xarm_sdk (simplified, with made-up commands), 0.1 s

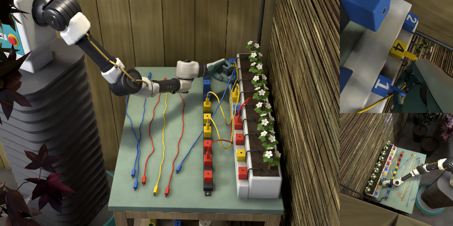R 462 -639 112, 1 -96 -27, 100 0 4, 0, tips 15 36 106, 18 57 110, 6 46 62, -10 44 56, -23 42 51. Base. Camera -976 -1198 1242, 65 40 -65, 50 -86 -4
arm.set_servo_cartesian([462.4, -638.7, 112.3, 171.7, 74.3, 82.2])
arm.set_gripper_position(2)
arm.move_thumb(14.7, 36.2, 106.1)
arm.move_index(18.1, 57.3, 110.2)
arm.move_middle(6.1, 45.7, 62.2)
arm.move_ring(-10.5, 43.5, 56.0)
arm.move_little(-22.6, 42.2, 50.9)
base.move(0.0, 0.0, 0.0)

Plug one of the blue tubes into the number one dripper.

arm.set_servo_cartesian([460.1, -637.8, 106.1, 173.6, 73.9, 83.9])
arm.set_gripper_position(0)
arm.move_thumb(16.2, 42.7, 103.1)
arm.move_index(19.6, 49.8, 105.7)
arm.move_middle(6.1, 45.7, 62.3)
arm.move_ring(-10.1, 43.1, 55.2)
arm.move_little(-22.2, 42.2, 50.9)
